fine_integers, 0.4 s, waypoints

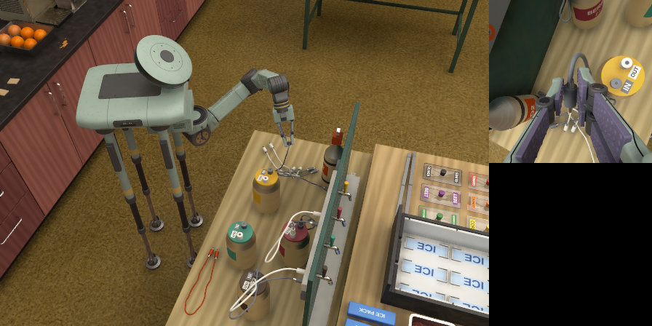R 639 -237 379, 16 -48 -87, -98 0 -18, 16. Base. Camera 450 -1636 1822, 0 67 -75, 100 -4 -4
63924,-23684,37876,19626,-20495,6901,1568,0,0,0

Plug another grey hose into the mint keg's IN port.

64112,-22082,44792,21016,-15818,10341,49,3,5,0
